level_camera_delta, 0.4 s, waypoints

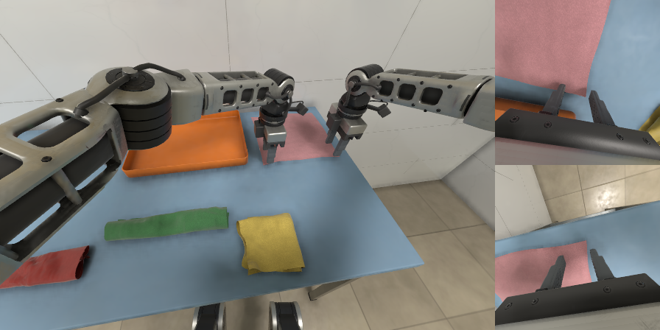R 270 410 440, 0 100 1, 15 1 -99, 47. L 63 409 409, -1 100 1, 14 1 -99, 46. Base. Head 0 49. Camera 442, 0 75 66, 100 0 0

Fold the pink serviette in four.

R501519499 L501520500 B500500500 E500500
